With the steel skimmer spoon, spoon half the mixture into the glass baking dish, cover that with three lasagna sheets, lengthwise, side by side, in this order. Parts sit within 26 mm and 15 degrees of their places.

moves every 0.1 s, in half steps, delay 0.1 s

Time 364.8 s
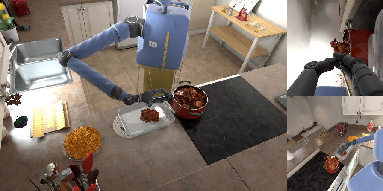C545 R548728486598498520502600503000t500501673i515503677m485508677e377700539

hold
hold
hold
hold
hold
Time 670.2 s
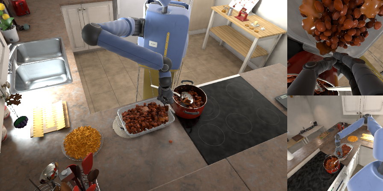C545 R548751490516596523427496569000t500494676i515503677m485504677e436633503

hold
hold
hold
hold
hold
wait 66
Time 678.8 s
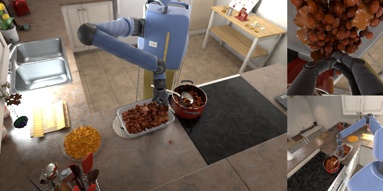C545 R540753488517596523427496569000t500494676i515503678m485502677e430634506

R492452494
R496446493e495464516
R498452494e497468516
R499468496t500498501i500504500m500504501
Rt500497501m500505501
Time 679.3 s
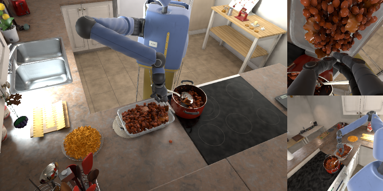C545 R537741486516596523428496569000t500494676i515503678m485503677e428627510

hold
Rt500498500
Rt500499500m500501500
Rt500501499i500499500m500499500
Rt500504498i500497499m500497499
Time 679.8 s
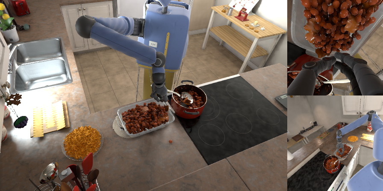C545 R537741486516596523428496569000t500492676i515507678m485507678e428626510

R501498504t500507497i500495498m500495498
Rt500502499i500499499m500499499
Rt500501500i500499500
hold
Rm500498500
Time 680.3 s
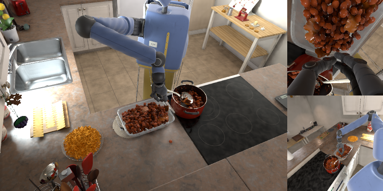C545 R537741486516596523428496569000t500493676i515506678m485506678e427626511

hold
R503498501
Rt500501500i500499500m500499500
hold
Rt500501500
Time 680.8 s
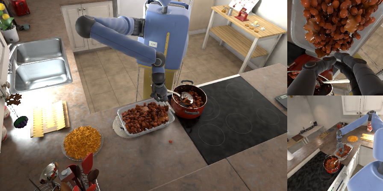C545 R537741486516596523428496569000t500492676i515506678m485506678e427626511

Rt500500499i500500499
Rt500499500m500500499
Rt500500499
Rt500502499i500499499m500499499
Ri500498499m500498499
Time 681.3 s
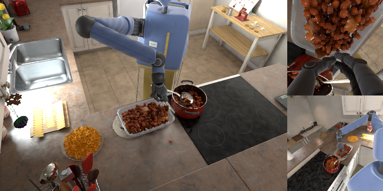C545 R537741486516596523428496569000t500492676i515506677m485506678e427626511

Ri500498500
Rt500502500
hold
hold
Rt500501500i500499500m500499500
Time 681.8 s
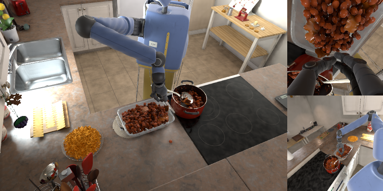C545 R537741486516596523428496569000t500493676i515506678m485506678e427626511

hold
hold
Rt500500499i500500499m500499500
hold
hold
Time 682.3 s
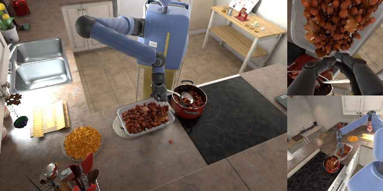C545 R537741486516596523428496569000t500492676i515506678m485506678e427626511

Rt500502499i500498499m500498499
hold
Rt500503500i500498500
hold
hold
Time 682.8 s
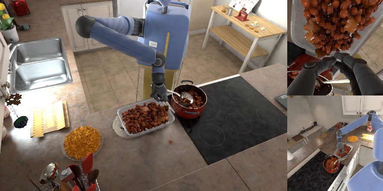C545 R537741486516596523428496569000t500493676i515506678m485506678e427626511

Rt500501500i500499500m500499500
Ri500499500m500499500
Rt500500499i500500499m500499500
Rt500500499i500500499m500500499
hold
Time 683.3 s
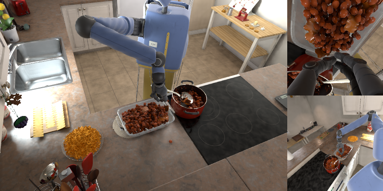C545 R537741486516596523428496569000t500492676i515506678m485506678e427626511

Rt500502500i500498500m500499500
Rt500503499m500498499
hold
Rt500501500i500499500m500499500
Rm500499500
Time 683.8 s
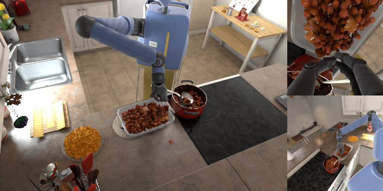C545 R537741486516596523428496569000t500493676i515506678m485506678e427626511

hold
Rt500501500m500499500
Rt500500499i500500499
Rt500500499
hold
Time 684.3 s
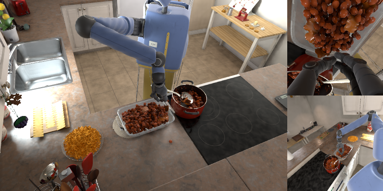C545 R537741486516596523428496569000t500492676i515506678m485506678e427626511

Rt500502500i500499500m500499499
Ri500498500m500498499
hold
Rt500501500i500499500m500499500
Rt500500499m500499500
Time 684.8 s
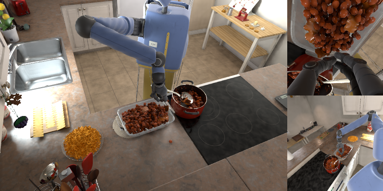C545 R537741486516596523428496569000t500493677i515506678m485506678e427626511

Rt500500499m500500499
Rm500500499
Rt500502500m500499500
Ri500498499m500498500
Ri500499499m500498500
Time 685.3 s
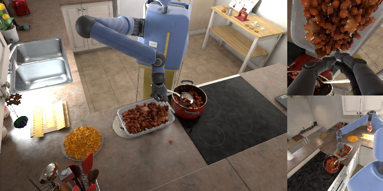C545 R537741486516596523428496569000t500493676i515506678m485506678e427626511

Rt500501500m500499500
Rt500500499i500500499
Rt500500499i500499500
hold
Rt500502500m500499499
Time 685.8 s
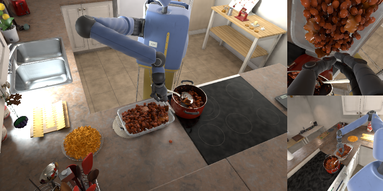C545 R537741486516596523428496569000t500492676i515506678m485506678e427626511

hold
Rt500502500
Rt500501500
Rt500500499i500500499m500499500
Rt500500499
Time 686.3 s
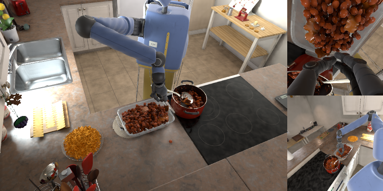C545 R537741486516596523428496569000t500493677i515506678m485506678e427626511

hold
Rt500502500i500498500m500499499
Ri500498500m500498499
hold
Rt500501500i500499500m500499500
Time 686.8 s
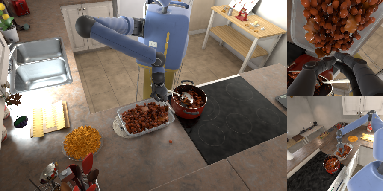C545 R537741486516596523428496569000t500493677i515506678m485506678e427626511

R504498499t500500499i500500499m500501500
R508496480496490501500t500494500i500506500m500506500
R512496460492480503500t500483500i500515500m500515500
R517494446491472503500t500478500i500521500m500521500
R520496440490468501500t500480500i500520500m500520500
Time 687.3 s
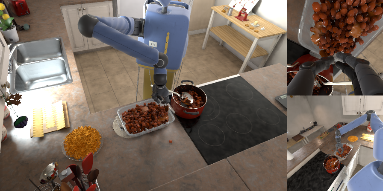C545 R538740480513597521421497561010t500482677i515515678m485515678e432624509

R519494439488468502500
R517494437489468504500t500495500
R518496435487468504500e566472490
R521498432486468503500e566478490
R522502423486468503500e568488488
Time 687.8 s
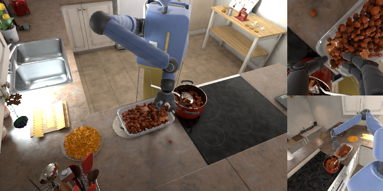C545 R543740460505599514405500532042t500467677i515531678m485532678e452616506

R522510415488470502500e572498482
R524516409488472502500
R525520407488472502500
R525524407488474502500
R524526408488476502500
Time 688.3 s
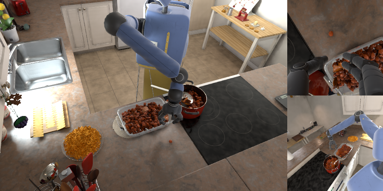C545 R548744438501600507400500508042t500467677i515532678m485532678e468616502

R522540421488478502500
R519554437490482501500
R511560465494490502500
R504554488
R501530502
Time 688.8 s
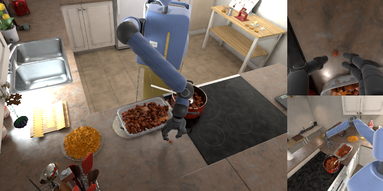C545 R552757421499600501400499493042t500467677i515532678m485532678e483625496

R501508504497500499500
hold
hold
R501520502t500504500i500496500m500496500
R496542501t500505499i500496499m500496499
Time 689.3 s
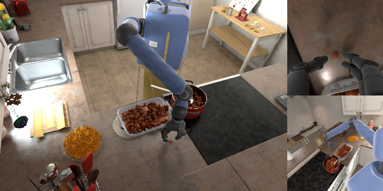C545 R552759421499600500400499493042t500467677i515532678m485532678e483628495

R496542501t500503500i500497500m500497500
R499528503t500505499i500496499m500496499
R501512504t500511497i500492498m500492498
Rt500501500i500499500m500499500
Rt500497501i500502501m500502501
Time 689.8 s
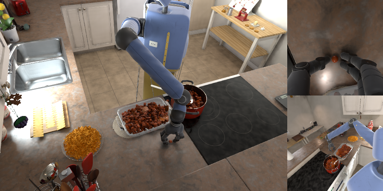C545 R551767421500600500400500493025t500477675i515524676m485524677e482633493

Rt500492503i500505502m500505502
Rt500499503i500499502m500499502
Rt500508502i500490501m500490501
R503506501t500510501
Rt500503499i500498499m500498499
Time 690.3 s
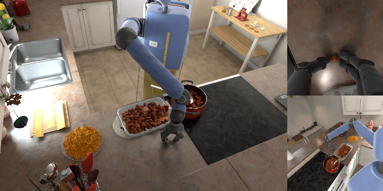C545 R551766421500600500400500493020t500478677i515520678m485520678e482633493

Rt500507498i500496499m500496499
Rt500509497i500494498m500494498
hold
hold
Rt500504499i500497499m500496499
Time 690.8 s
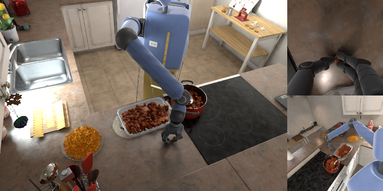C545 R551767420500600500400500493003t500487675i515512677m485514677e482633493

Rm500496499
hold
Rm500495499
Rt500503499
hold
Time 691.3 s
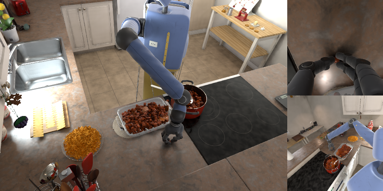C545 R551767420499600500400499493002t500488674i515511676m485514677e482633493

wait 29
R501498504
R501492504
R501484502t500504499i500498500
R501474502
R501468502t500495502i500504502m500503501
R503468501t500493503i500504502m500503502
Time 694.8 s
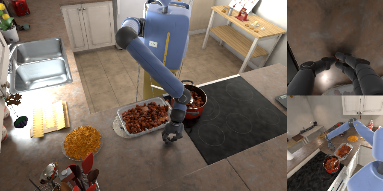C545 R551764421499600500400499493000t500491674i515510676m485510676e482631494

R503480501t500493503i500504502m500503502
Rt500498501i500501501
hold
hold
hold
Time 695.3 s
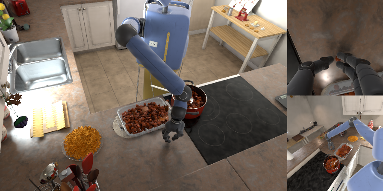C545 R551760420499600500400499493007t500485677i515514678m485514678e482629495

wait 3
Rt500491504i500509503m500509503
Rt500467508i500528507m500528507
Rt500450507i500559504m500559504
Rt500438497i500557500m500553501
Rt500458494i500538496m500548493
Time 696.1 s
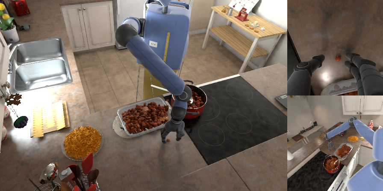C545 R551760421499600500400499493086t500446685i515554686m485554686e482629495

Rt500475493i500526493
Rm500516495
Rt500493498m500506498
Rt500500498i500500498m500499499
R497502505t500510499i500489500m500489500
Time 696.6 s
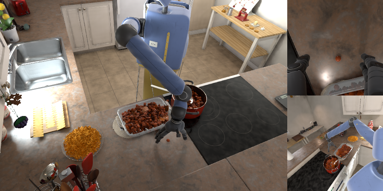C545 R551760421499600500400499493152t500409677i515589679m485590678e482628495

R494506508
R491510511t500511499i500489499m500490499
R491510511499500498500t500508499i500490499m500490499
R492510509t500507500i500490500m500489500
R496508508t500505500i500488500m500488500
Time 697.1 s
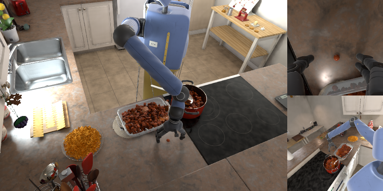C545 R549763422500600500400500493124t500425676i515572678m485573678e479629495

R499508504t500506500i500488500m500488500
R501506502t500507500i500489500m500489500
R501504502t500508500i500488500m500488500
Rt500508500i500488500m500488500
Rt500509500i500488497m500488498
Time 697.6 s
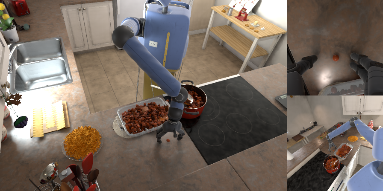C545 R548765423500600500400500493094t500437677i515552678m485553678e477630495

Rt500509500i500488491m500488492
Rt500509500i500487485m500488487
Rt500509500i500488486m500488485
R503498501t500511494i500490491m500489490
Rt500512489i500496496m500491495
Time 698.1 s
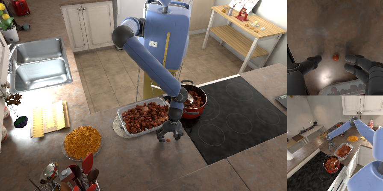C545 R548765423500600500400500493063t500449677i515534662m485535663e477630495

Rt500512485m500498498
Rt500512487i500497499m500497499
Rt500509493
Rt500507497i500497500
Rt500498504i500497499m500496499
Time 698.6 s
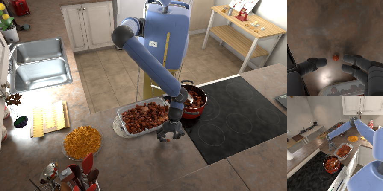C545 R548765423500600500400500493037t500469659i515528660m485528660e478630495

Rt500494502i500499500m500499500
Rt500502499
hold
Rm500501500
hold
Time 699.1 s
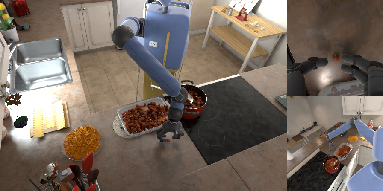C545 R548765423500600500400500493035t500470659i515527660m485527660e478630495

hold
R501516502
R499534504
R501534504
R503520501
hold
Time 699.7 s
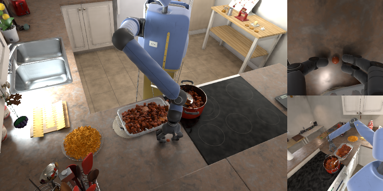C545 R548770423500600500400500493034t500471659i515527660m485527660e478634493

R501500502
hold
hold
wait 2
Rt500504500i500495500m500495500
R503500501
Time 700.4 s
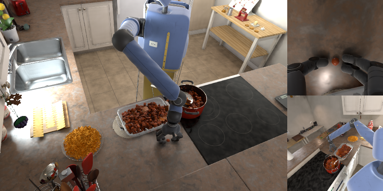C545 R548772423500600500400500493033t500471659i515526660m485526660e477635493

Rt500504500
Rt500503500i500496500m500496500
Rt500503500i500496500m500496500
R501500504t500503500i500496500m500496500
Rt500503500i500496500m500496500
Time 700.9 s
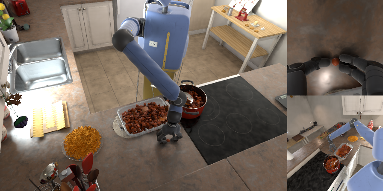C545 R548772423500600500400500493021t500477658i515520660m485520660e478635493

Rt500503501i500496501m500496501
Rt500504501i500496501m500496501
Rt500504500i500496500m500496500
Rt500504500i500495500m500495500
Rt500504500i500495500m500495500
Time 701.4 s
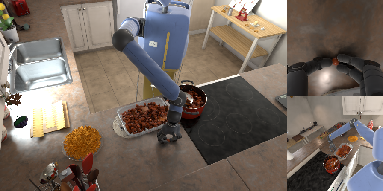C545 R548772423500600500400500493010t500482658i515514660m485514660e477635493

R503500501t500504500i500495500m500495500
Rt500504500i500495500m500495500
Rt500504500i500495500m500495500
Rt500500499i500495500m500495500
Rt500499500i500494500m500495500
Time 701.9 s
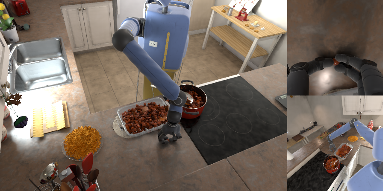C545 R548771423500600500400500493001t500485659i515509661m485508661e477635493

Ri500494499m500495499
Rt500503499i500499499m500499499
Rt500506498i500498498m500498498
Rm500498498
hold
hold
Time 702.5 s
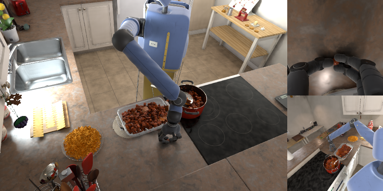C545 R548772423500600500400500493000t500486659i515507660m485506660e477635493

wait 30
R501494502
R501490502
R503484501
R503480503i500497499m500497499
R503476503
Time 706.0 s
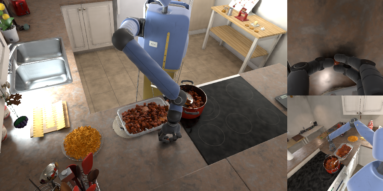C545 R548769423500600500400500493000t500486659i515507660m485506660e477633494

R503476501
R503476501
R503476501
R501484502t500504498
hold
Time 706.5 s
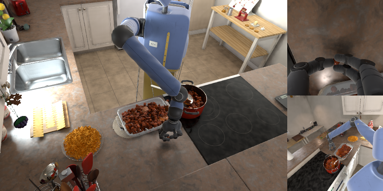C545 R548764423500600500400500493000t500486659i515506660m485506660e477630495

hold
R503498501
Ri500498499m500498499
R503496503i500498499
R503482514
R504466524
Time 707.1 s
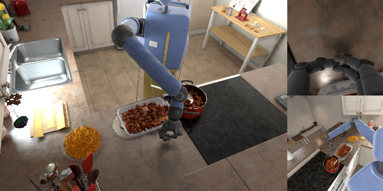C545 R548763424500600500400500493000t500488658i515504659m485504659e476629495

R505454534
R505450540
R509456552
R508468561m500499500
R510484568
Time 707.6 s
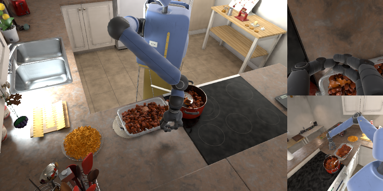C545 R549752434500600499400500493000t500489657i515504659m485503659e472621499

R511496575t500502500i500499500m500499500
R511500575
R511498575i500499500e485490507
R509498564i500498499m500498499e489492506
R509498552e491498503
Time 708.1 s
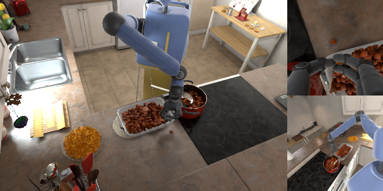C545 R551751453500600499400500493000t500490658i515504659m485503659e466616502

R506500530t500499500i500502500m500502500e494502500
R503500509t500499500
Rt500501500
Ri500500499
Rt500502499i500499499m500499499
